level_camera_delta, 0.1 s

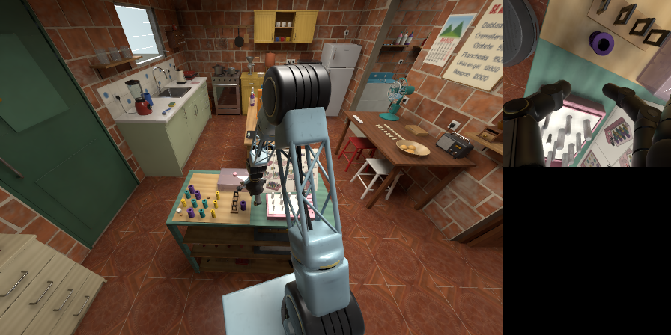R 12 785 636, -3 100 9, -36 -10 93, 45, tips 0 -35 176, 30 124 158, 0 33 178, -30 125 157. Base. Head -15 41. Camera 1765, 0 65 76, 100 0 0

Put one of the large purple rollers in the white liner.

R458507503499490500500t500500500i500502498m500500500r500499501 B500500500
